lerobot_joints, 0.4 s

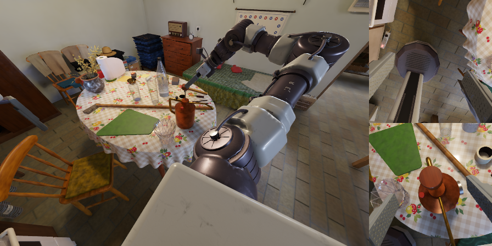R joints 58 119 -56 97 -51 24 86, 345 -660 355, 64 0 -77, 0 -100 0, 104. L joints 149 -11 -140 78 -34 68 -172, 503 -38 460, 0 0 -100, 0 -100 0, 104. Torso joints 678. Camera 89 -76 685, 32 -61 -72, -89 -46 0
{"right_j1.pos": 57.6, "right_j2.pos": 119.2, "right_j3.pos": -56.5, "right_j4.pos": 96.9, "right_j5.pos": -50.9, "right_j6.pos": 23.6, "right_j7.pos": 86.3, "right_grip.pos": 100, "left_j1.pos": 149.1, "left_j2.pos": -10.6, "left_j3.pos": -139.8, "left_j4.pos": 78.2, "left_j5.pos": -33.7, "left_j6.pos": 67.9, "left_j7.pos": -171.9, "left_grip.pos": 100, "t1.pos": 677.7}

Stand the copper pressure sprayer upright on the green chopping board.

{"right_j1.pos": 59.0, "right_j2.pos": 119.6, "right_j3.pos": -58.7, "right_j4.pos": 96.5, "right_j5.pos": -49.3, "right_j6.pos": 23.7, "right_j7.pos": 85.4, "right_grip.pos": 100, "left_j1.pos": 149.1, "left_j2.pos": -10.7, "left_j3.pos": -139.9, "left_j4.pos": 78.1, "left_j5.pos": -33.7, "left_j6.pos": 68.0, "left_j7.pos": -171.9, "left_grip.pos": 100, "t1.pos": 677.7}
